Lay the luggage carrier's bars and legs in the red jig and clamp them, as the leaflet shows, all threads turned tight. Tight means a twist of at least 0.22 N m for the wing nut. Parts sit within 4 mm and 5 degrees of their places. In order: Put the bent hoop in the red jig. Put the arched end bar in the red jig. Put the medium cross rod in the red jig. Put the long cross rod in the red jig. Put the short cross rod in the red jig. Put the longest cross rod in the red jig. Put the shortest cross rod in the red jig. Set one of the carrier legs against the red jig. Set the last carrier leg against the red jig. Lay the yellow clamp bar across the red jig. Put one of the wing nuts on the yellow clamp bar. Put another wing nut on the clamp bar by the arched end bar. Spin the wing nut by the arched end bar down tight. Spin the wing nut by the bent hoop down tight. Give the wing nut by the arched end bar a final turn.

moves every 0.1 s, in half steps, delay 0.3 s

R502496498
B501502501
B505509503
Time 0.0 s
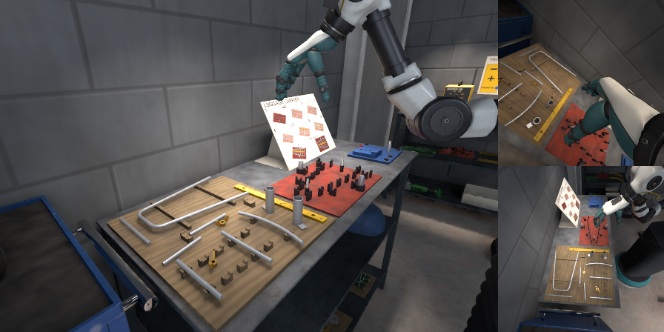C521 R529516403500600499419500558096t515488623i521606624m504606625r487607622l472604602e601528388

B511518507
B517527511
B522536514
R494500494 B526543516
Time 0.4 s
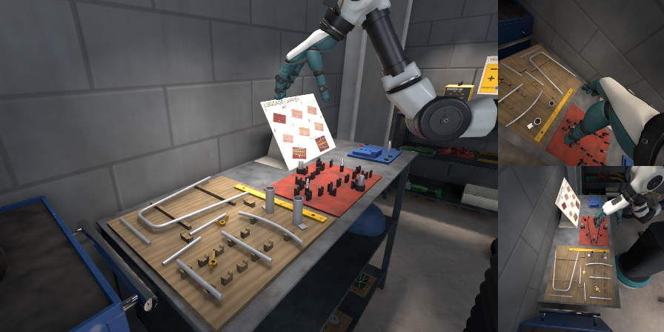C521 R529516402500600499419500558096t515488623i521606624m504606625r487607622l472604602e600528387

B530549519
B533555522
B534558523
B536560523
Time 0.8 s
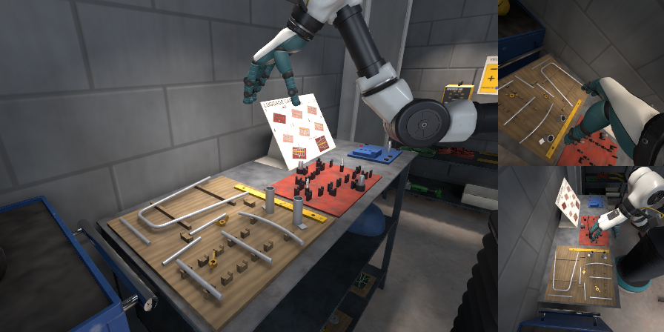C521 R507516388500600499416501554096t515488623i521606624m504606625r487607622l472604602e583528378

B537562524
B537562524
B535559523
B533556521
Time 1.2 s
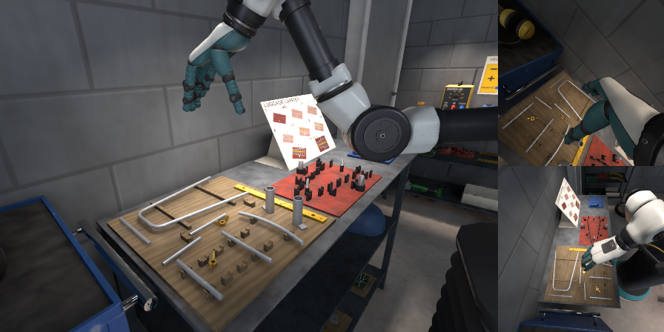C521 R481516369500600499413501550096t515488623i521606624m504606625r487607622l472604602e555528362

B529550519
B526544517
B522536515
B518528512
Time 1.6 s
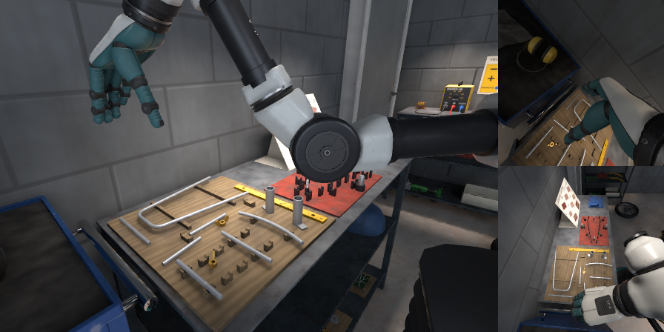C521 R452516345500600499410501544096t515488623i521606624m504606625r487607622l472604602e527528343

B512519508
B506510504
hold
hold
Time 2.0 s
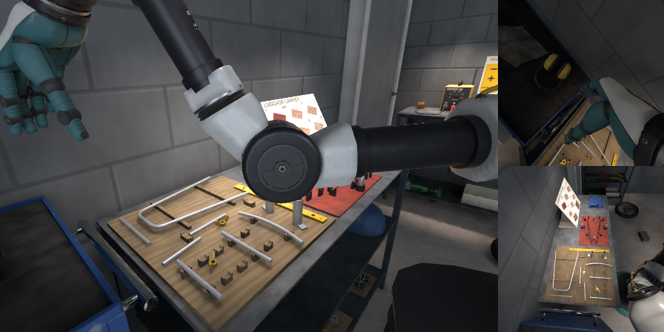C521 R434516327501600500408501539096t515488623i521606624m504606625r487607622l472604602e509528330

hold
hold
hold
hold
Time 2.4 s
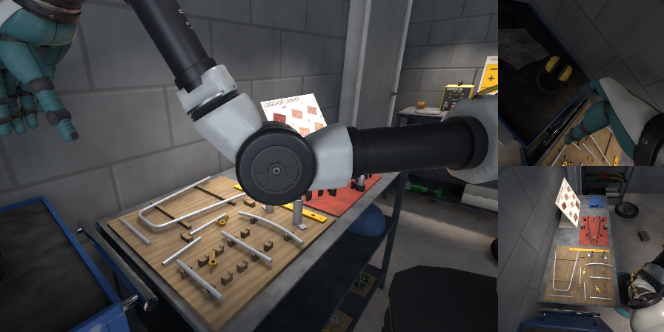C521 R433516326500600499408500539096t515488623i521606624m504606625r487607622l472604602e506528327

hold
hold
hold
hold
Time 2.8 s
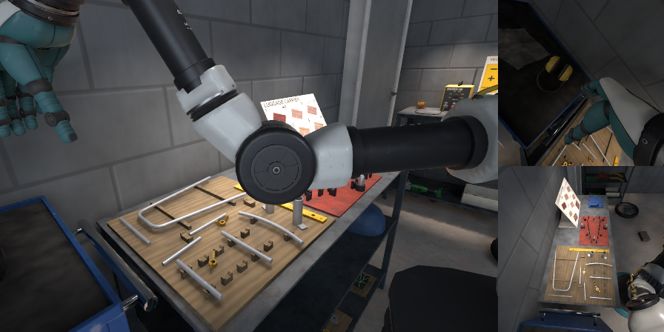C521 R433516326500600499408501539096t515488623i521606624m504606625r487607622l472604602e507528328

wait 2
Ri501500500r500489501l500498501
Ri502500500m501500500r500458494l502476507
Rm502500500r502436467l506446496
Ri502500500m502500500r503447447l507438468
Rr502475452l504460454
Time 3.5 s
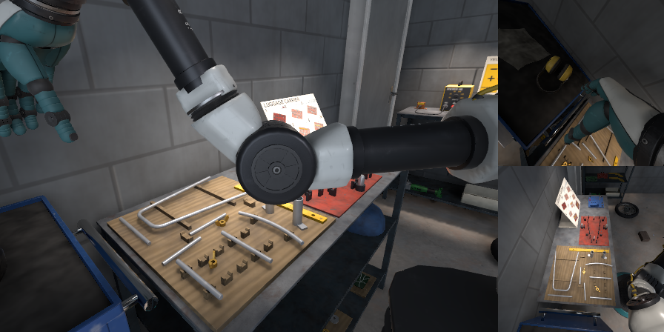C521 R433516326500600499408501539096t515488623i521606624m504606625r487605622l472604602e507528328

Rl502487464
hold
Rt500501500i500499500m500499500r500500498l501501494
R488500505500504510500t500512501i500485501m500488500
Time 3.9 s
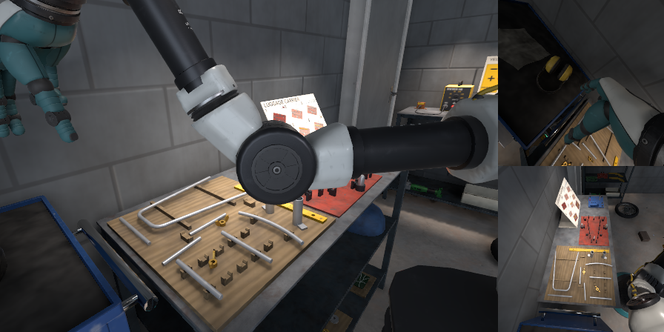C521 R433516326500600499408501539096t515488623i524605624m506606625r490539574l478538578e507528328

R467504518499510522500
R453506526498514534500t500515501i500487500m500488500
R449504530496516538500t500513500i500489500m500488500
R453502530496516540500t500514500i500488500m500488500
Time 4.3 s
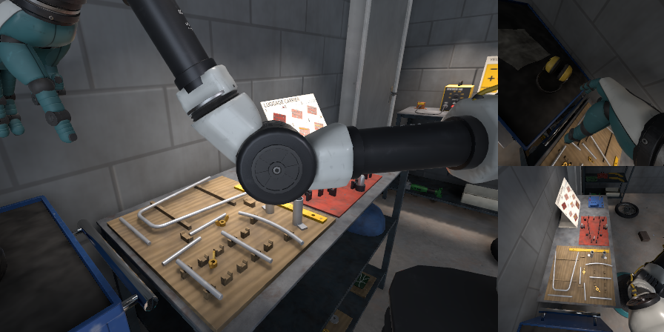C521 R433516326500600499408500539096t515489623i524604625m506606625r490540567l479539562e507528328

R455498532496516538500t500513500i500488500m500488500
R459496532496516538500t500512500i500488500m500488500
R464494534494516540500t500510500i500489500m500488500
R468492534494516540500t500509500i500495500m500488500
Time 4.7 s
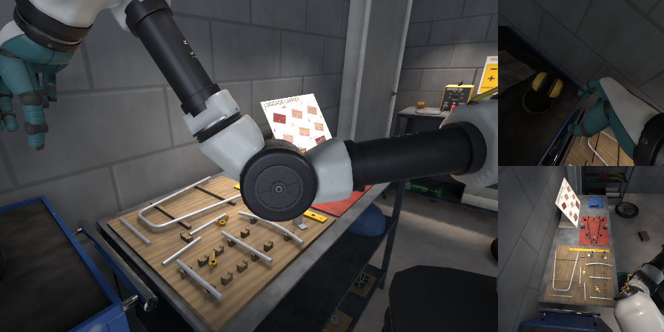C521 R421517332475597498415479549062t515508624i524583625m506587625r490540567l479540560e508536328

R472490533496516540500t500502500i500496500m500495500
R476488533496516540500t500502500i500498500m500496500
R480488535496514540500t500501500r500500499l500500499
R484484535496514540500t501510498i499494499m500494498r500501498l500500498
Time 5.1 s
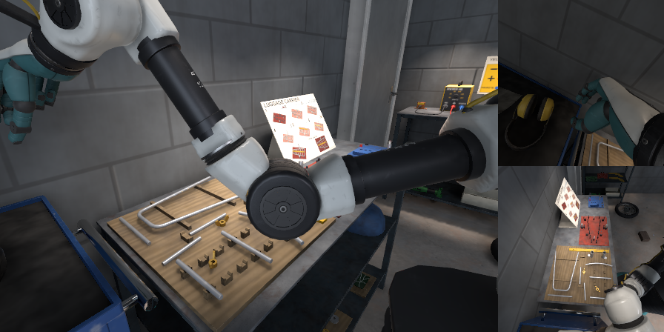C521 R413516339451587499429461559035t515521624i524570625m506572625r490540567l479540560e510543329

R488482535496512540500t500504499i500497499m500497499r500500499l500500499
R492482532496512540500t501510498i499495499m500495499r500501498l500500498
R496482532496510540500t499497501i500503501m500503501r500500501l500499501
R499480530498508542500
